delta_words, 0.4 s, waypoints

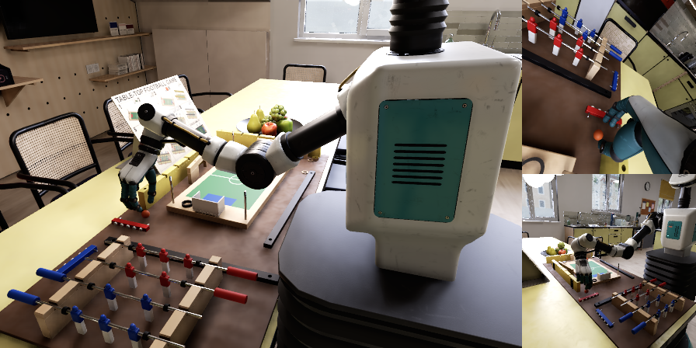R -317 480 788, 0 100 0, -54 0 -84, 30, tips 14 24 124, 24 69 125, 7 70 125, -10 40 66, -21 39 60. Base. Camera 1286, 0 45 90, 100 0 0

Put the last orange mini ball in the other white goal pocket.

R down 32 tipaway 0 open 1t500500500m500501500r500500500l500500499 B500500500
